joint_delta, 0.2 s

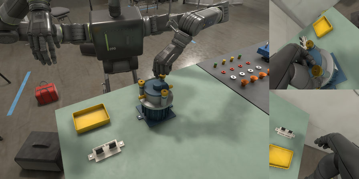R joints 135 57 -76 111 -86 102 -127, 435 -249 1129, 0 0 -100, 100 0 0, 96, tips 15 -12 123, 21 106 124, 4 106 125, -13 107 122, -28 104 102. L joints -51 124 78 110 121 -61 -20, 453 150 979, 0 0 -100, -32 95 0, 20, tips 15 -22 124, 15 -71 126, 6 -43 72, -10 -40 62, -22 -40 55. Torso joints 173. Base. Camera 1037 -51 1417, -76 10 -65, 17 98 -5

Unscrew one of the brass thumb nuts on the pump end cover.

Rt500500500 L437562544380638360164501t500500500i500500500m500500501r500500502l501501504 B500500500
